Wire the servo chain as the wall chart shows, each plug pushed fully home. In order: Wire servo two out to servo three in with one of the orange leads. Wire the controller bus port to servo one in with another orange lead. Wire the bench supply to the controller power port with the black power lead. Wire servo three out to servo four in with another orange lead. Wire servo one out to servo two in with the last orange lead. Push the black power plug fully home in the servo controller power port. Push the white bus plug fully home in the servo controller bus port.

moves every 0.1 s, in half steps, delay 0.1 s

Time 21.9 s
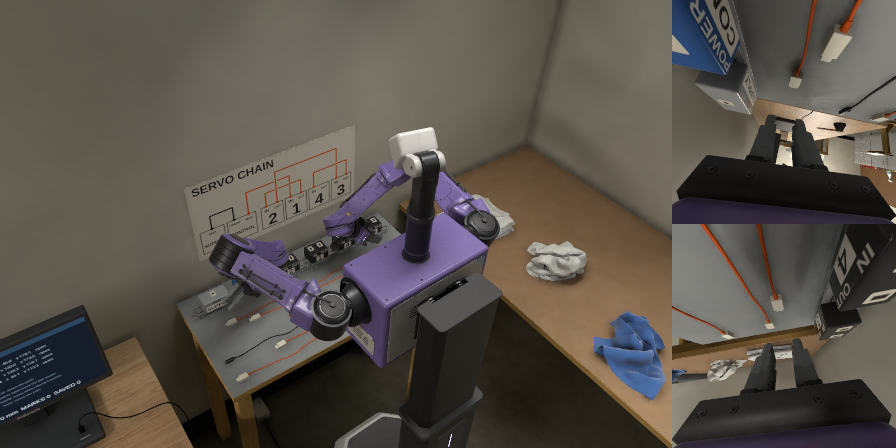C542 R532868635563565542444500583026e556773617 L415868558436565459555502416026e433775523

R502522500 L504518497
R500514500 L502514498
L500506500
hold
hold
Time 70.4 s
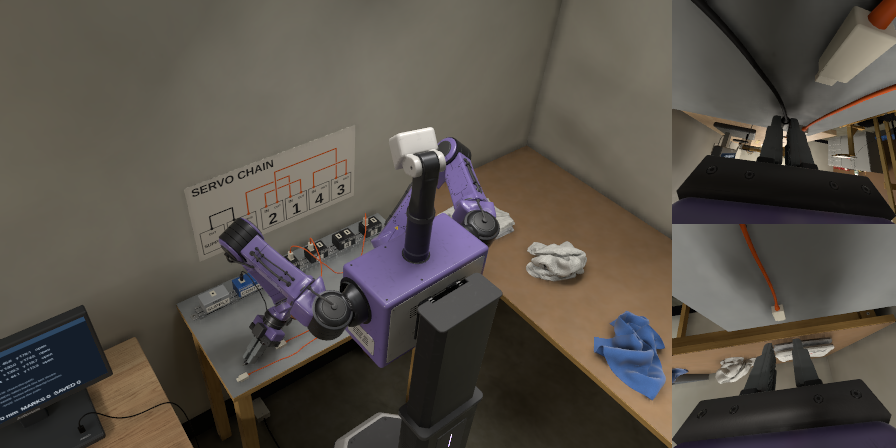C542 R569872619560567544441500581026e584774627 L432883520447572456566502425011e438763524

L489458523544496489500
L487458527546496488500
L484460532546496486500
L483460536546498486500
L481460540546500484500
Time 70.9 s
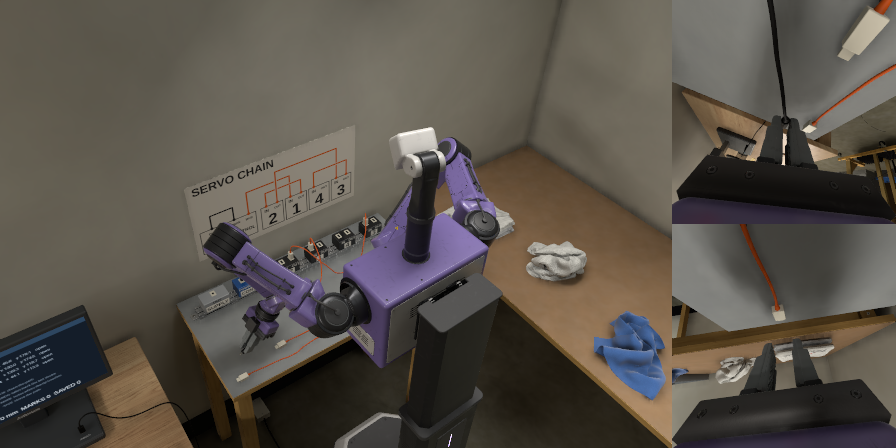C542 R569872619560567544441500581026e584774627 L429874526455587479569519431011e432751502

L479460540546500484500
L476460543547500482500
L476460545547502480500
L476460549545504478500
L474460549543504475500
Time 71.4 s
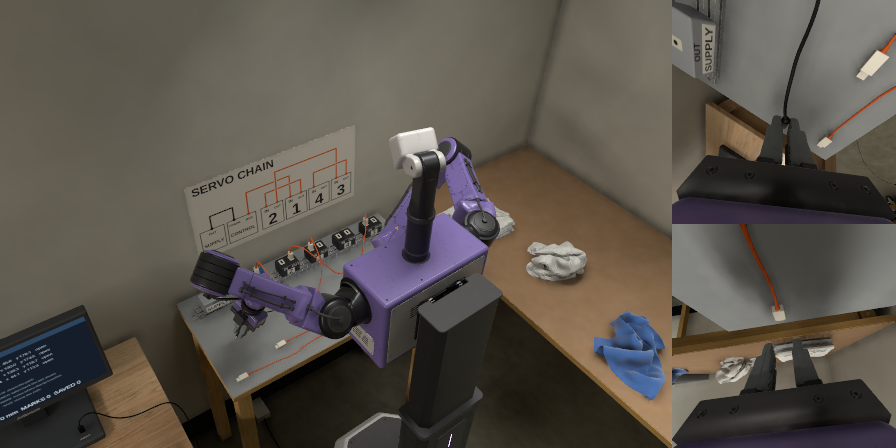C542 R569872619560567544441500581026e584774627 L425866533465593507572531439011e431749480

L471460551540502473500
L469460551538502471500
L469460553537504466500
L467460554535504464500
L465460554531502462500
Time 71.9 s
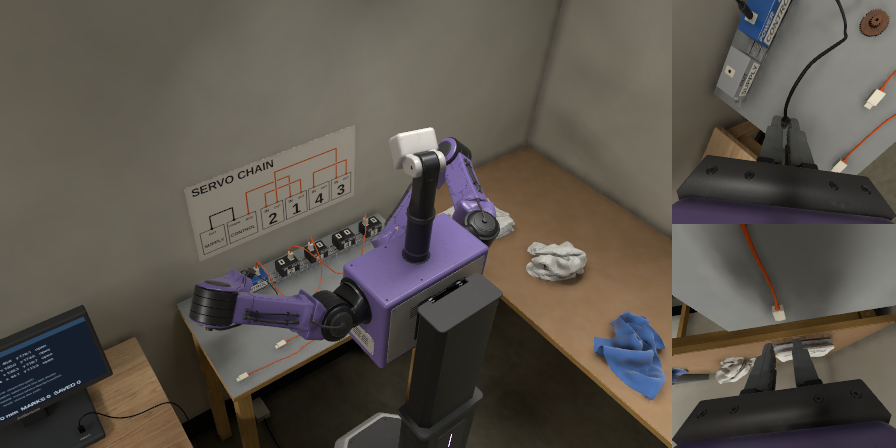C542 R569872619560567544441500581026e585774627 L419857545487592537578532447011e433754459

L465460554529502459500
L465464552526500457500
L463466552524500457500
L461474550520498454500
L459482549518496456500
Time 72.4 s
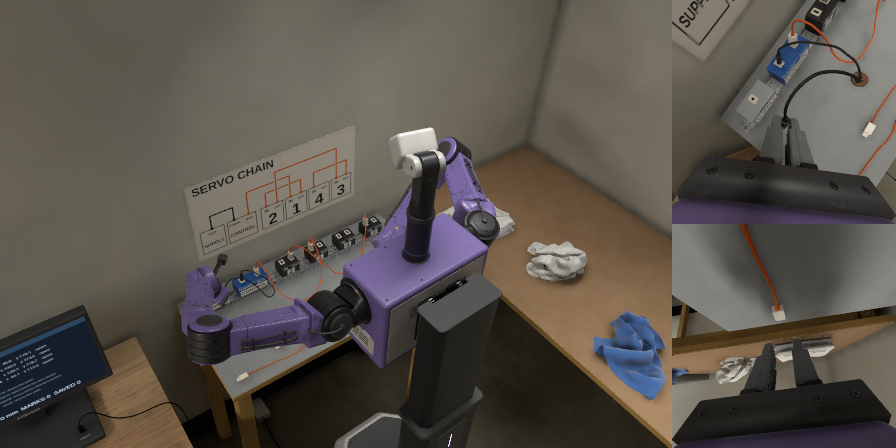C542 R569872619560567544441500581026e585774627 L412850555511584553585520452011e429771452

L468492544515496462500
L477502537514496470500
L487512525508496481500
L492518515505496489500
L497516508
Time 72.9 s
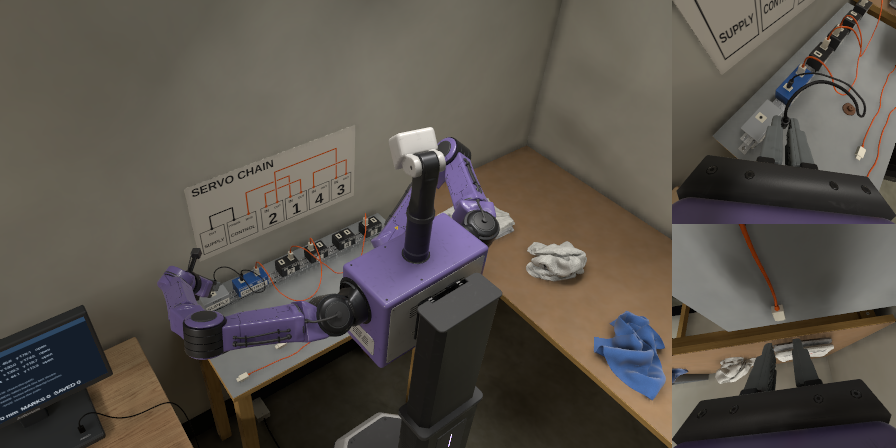C542 R569872619560567544441500581026e584774627 L405849564531572562589501455011e425776462

L501512506
hold
hold
hold
hold
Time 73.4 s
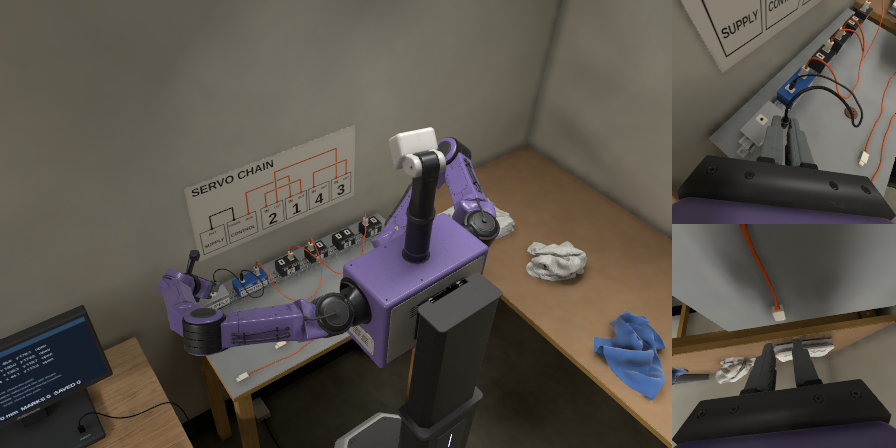C542 R569872619560567544441500581026e584774627 L405851565531571563590500456011e424776463

L488502517
L475510535
L465528554502502500500
L467548556e482534576
L474560543e487548557
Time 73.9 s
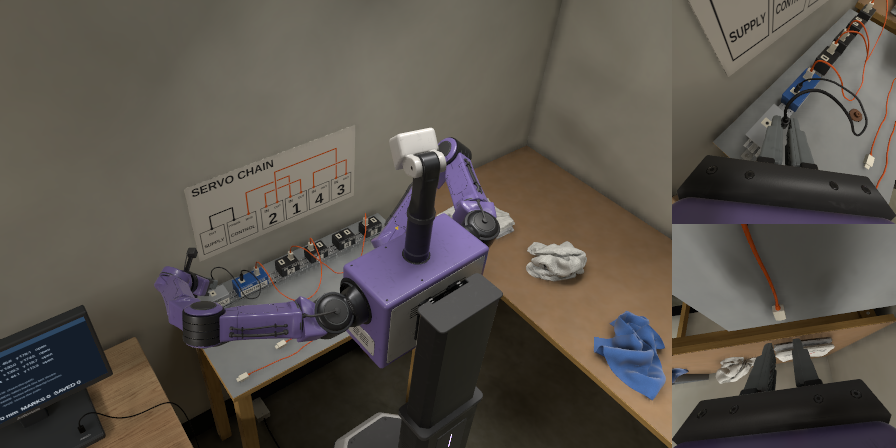C542 R569872619560567544441500581026e584774627 L401853570532571563589500455011e422777474

L485560522e492550531
L493552507502498500500
L498542500
L500530500
L500520500
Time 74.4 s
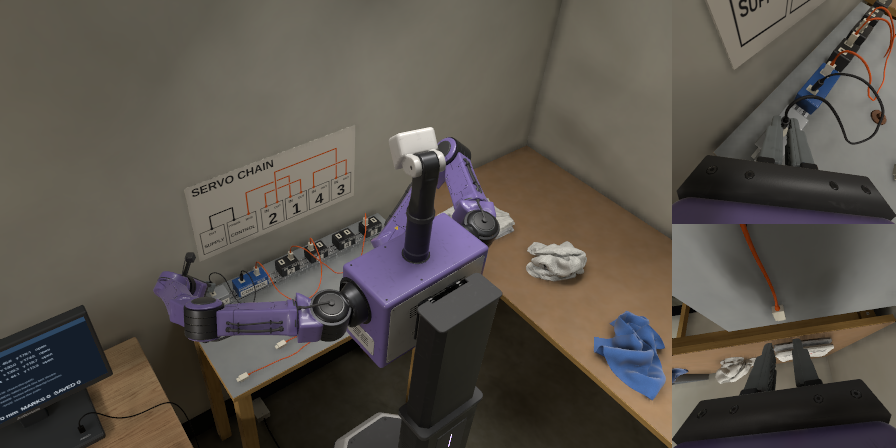C542 R569872619560567544441500581026e584774627 L398864575532570563589500455011e421785479

L500514500
L500512500e498514500
Re502504500 L500514500e500518498
L500518500e500518500
L500522500e499518504
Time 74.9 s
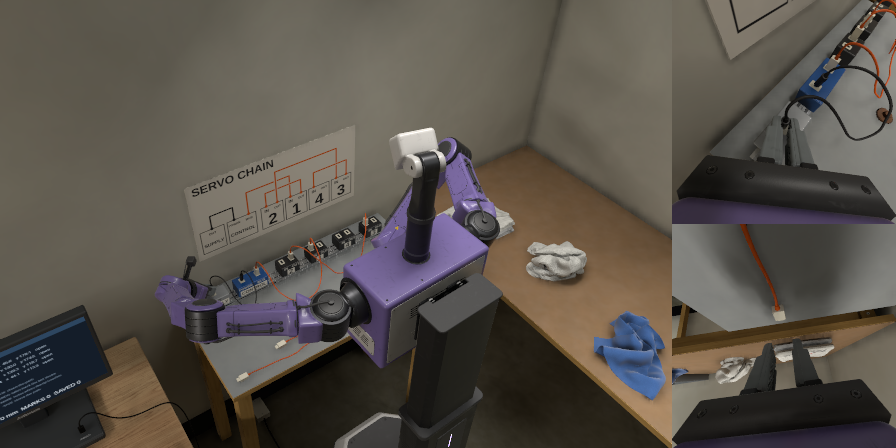C542 R569872619560567544441500581026e585775627 L399867575532570564589500455011e421787479

L500526500
L500524500
hold
L500512500
L500506500
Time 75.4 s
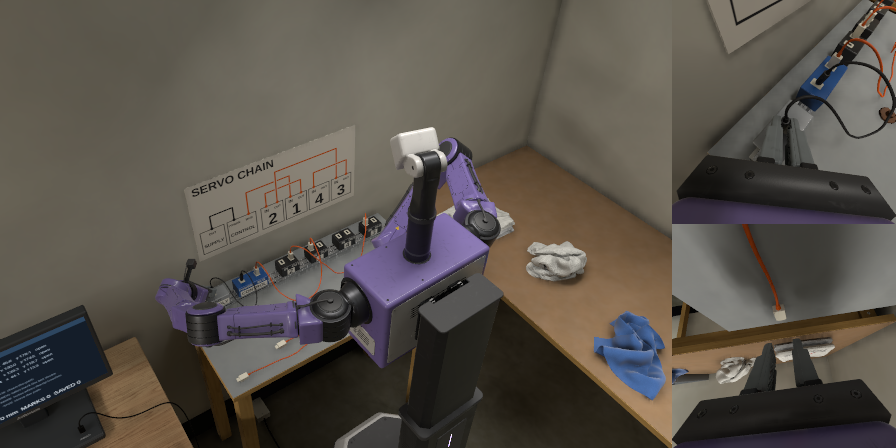C542 R569872619560567544441500581026e585775627 L399869575532569565590501455011e421789479

hold
hold
hold
L500500500500500500500
hold
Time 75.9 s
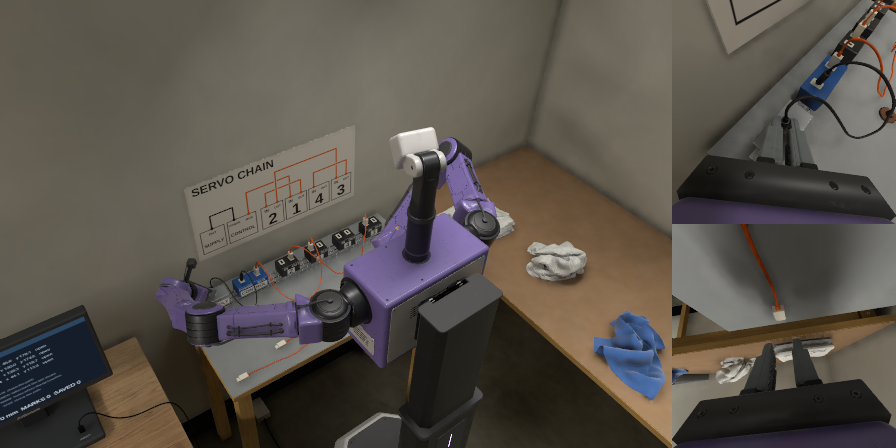C542 R569872619560567544441500581026e585775627 L399869575532570564589500455011e421788479

hold
hold
L500500500500500500515
hold
hold
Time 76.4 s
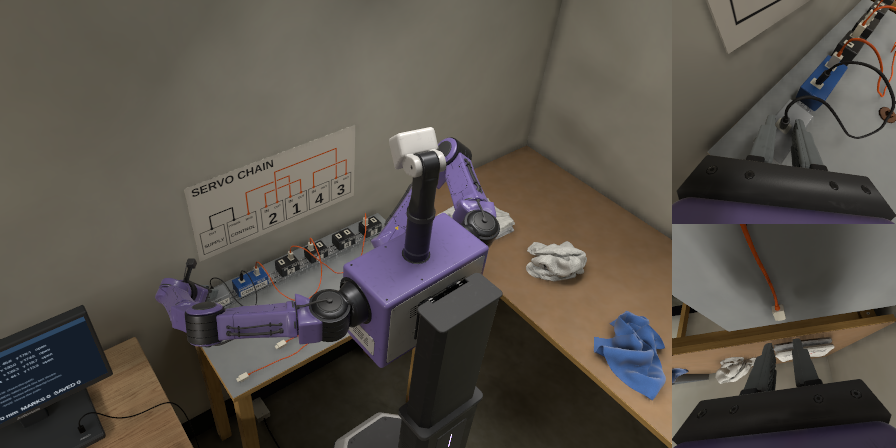C542 R569872619560567544441500581026e585775627 L398869575532570564589500455026e421788478

hold
L500500500
L499498496
L495494491498500502500
L494476487
L494456487499502506500
L495438489500502516500
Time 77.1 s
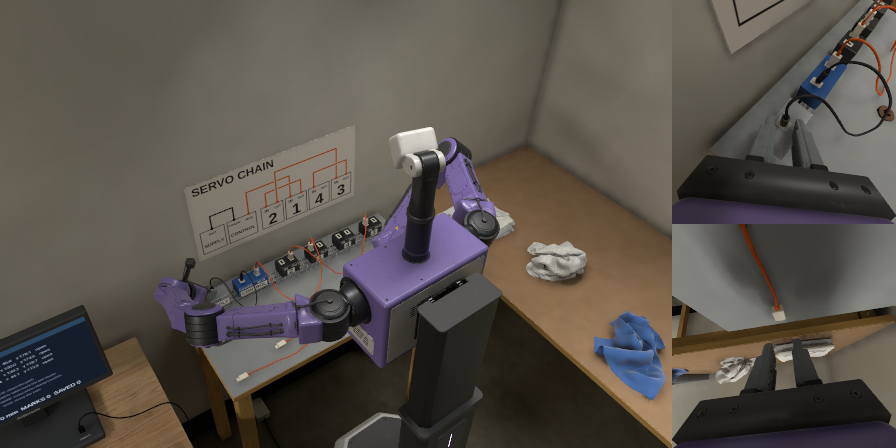C542 R569872619560567544441500581026e585775627 L398867573531570564589500455026e421788477

L497428492502504531500
L501420496503504543500
L506420499502504547500
L516420504500502546500
L525422509498500546500
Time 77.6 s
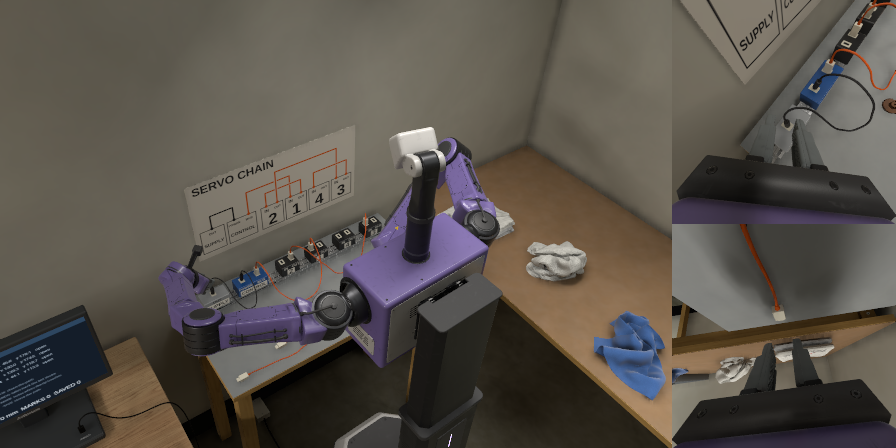C542 R569872619560567544441500581026e585775627 L398850572512576564585525453026e423779465

L541430511496496546500
L555438511494494548500
L570458503490492545500
L579474494486490545500
L583494480481488542500
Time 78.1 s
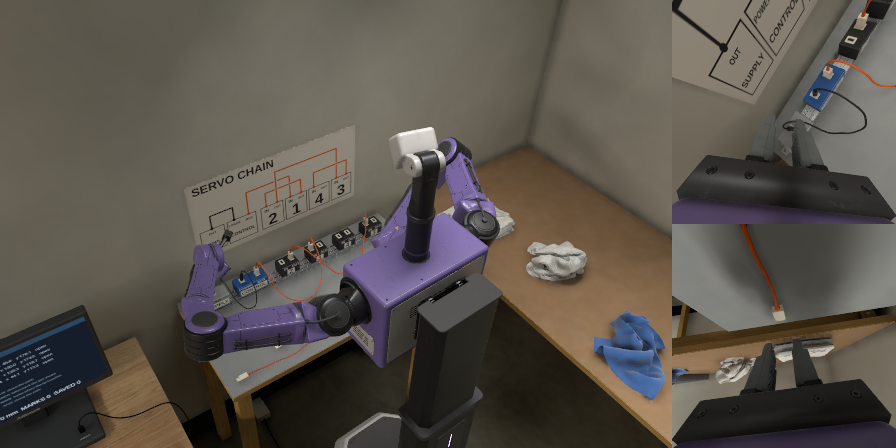C542 R569872619560567544441500581026e585775627 L410838573484579559574549454026e426774460

L584508470477488539500
L579522462473488535500
L576530455470486532500
L571538451464486528500
L567540448460488525500
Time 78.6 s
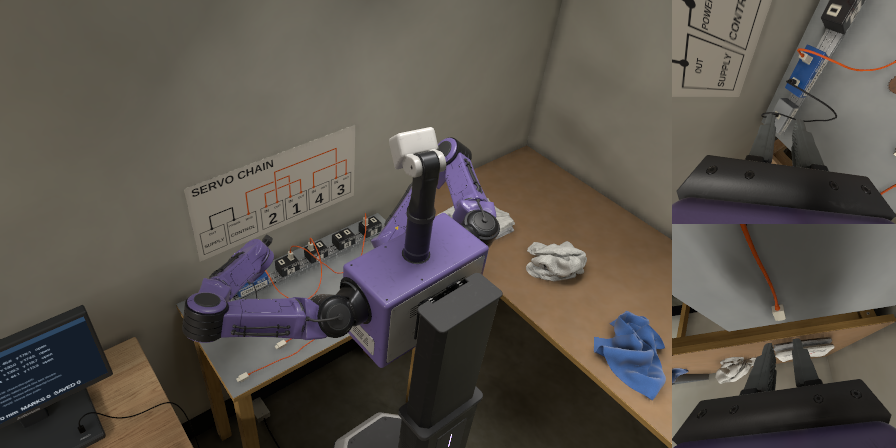C542 R569872619560567544441500581026e585775627 L425842566461581543565558451026e426766466

L563542450457490521500
L559542449456490517500
L555542451454490512500
L552540452454492510500
L548542454452494510500
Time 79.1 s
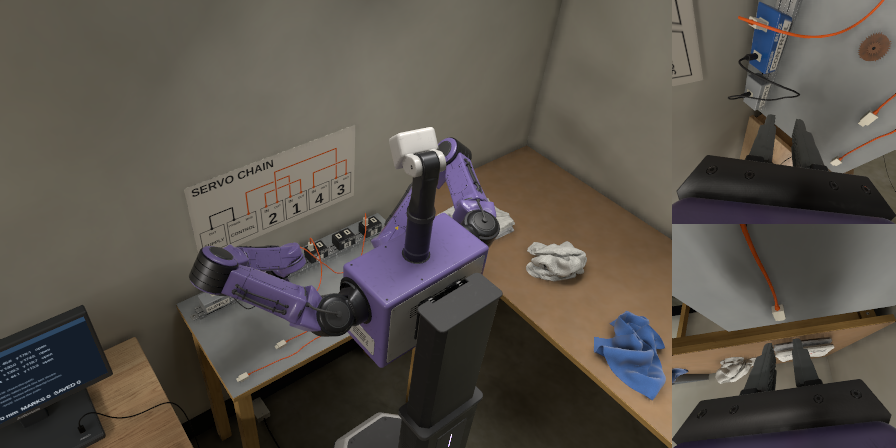C542 R569872619560567544441500581026e585775627 L438850556448584514562549439026e428754490

L546540453453496508500
L544540455453496506500
L542538457453498506500
L538540456453498504500
L536540458451500504500
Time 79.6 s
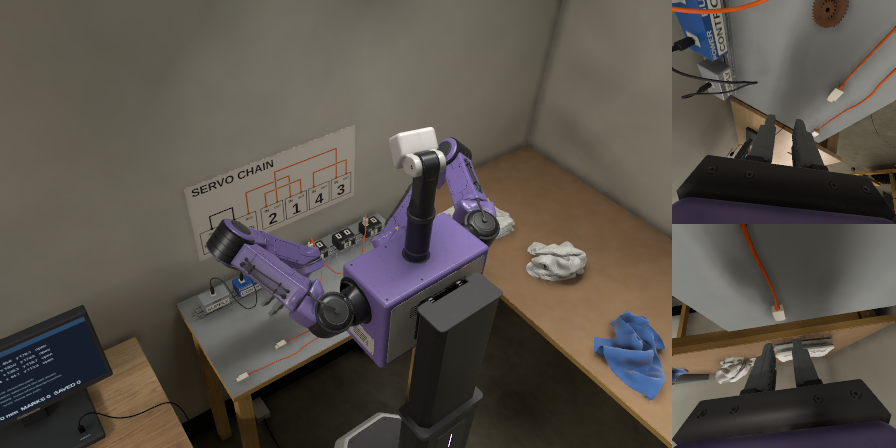C542 R569872619560567544441500581026e585775627 L447859547443580484562529427026e435754513

L533542460453502504500
L531542464453502504500
L526538467459504503500
L519532474467502502500
L515528480480502499500
